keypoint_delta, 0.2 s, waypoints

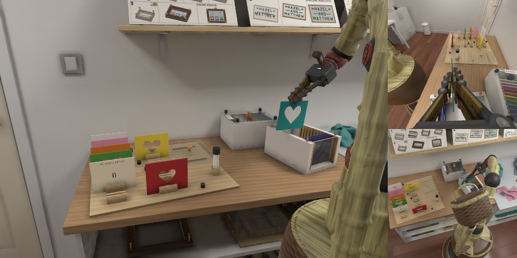R 385 210 959, -72 61 -33, -43 -1 90, 2. Base. Camera 487, 0 32 95, 100 0 0

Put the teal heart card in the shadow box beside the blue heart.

R585508513498504508502504500 B500500500
